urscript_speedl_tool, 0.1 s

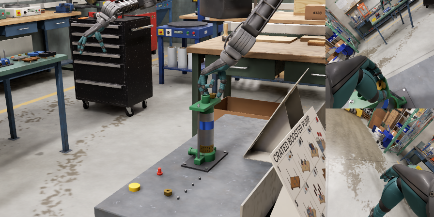R -360 372 2184, 0 100 0, -97 0 -23, 96, tips 15 -12 123, 21 106 124, 4 106 125, -13 107 122. L 172 426 1528, 0 100 0, 91 0 -41, 30, tips 15 -24 124, 23 -69 126, 6 -69 125, -10 -40 66. Base. Camera 663, -1 30 95, 100 2 0

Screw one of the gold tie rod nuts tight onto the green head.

speedl(in_tool([0.000, 0.000, 0.000, 0.00, 0.00, 0.00]), a=5) # right
rq_move(0) # right
set_thumb([0.000, 0.000, 0.000]) # right
set_index([0.000, 0.000, 0.000]) # right
set_middle([0.000, 0.000, 0.000]) # right
set_ring([0.000, 0.000, 0.000]) # right
speedl(in_tool([-0.002, 0.005, 0.000, -0.01, 0.01, 0.04]), a=5) # left
rq_move(192) # left
set_thumb([0.000, -0.039, 0.010]) # left
set_index([0.000, 0.059, 0.000]) # left
set_middle([0.000, 0.049, 0.000]) # left
set_ring([0.000, 0.000, 0.000]) # left
set_base([0.000, 0.000, 0.00])
